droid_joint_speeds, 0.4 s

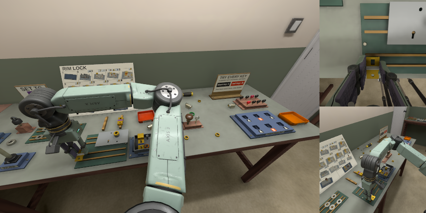R joints 21 104 -78 116 -72 94 -83, 552 269 54, 0 0 -100, -1 -100 0, 27. Torso joints 548. Base. Camera 241 -14 490, 78 -13 -61, -16 -99 0

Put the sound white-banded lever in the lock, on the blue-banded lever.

[0.56, -0.07, 0.20, 0.28, 0.07, 0.11, -0.24, 0.88, 0.000, 0.000, 0.000, 0.000]
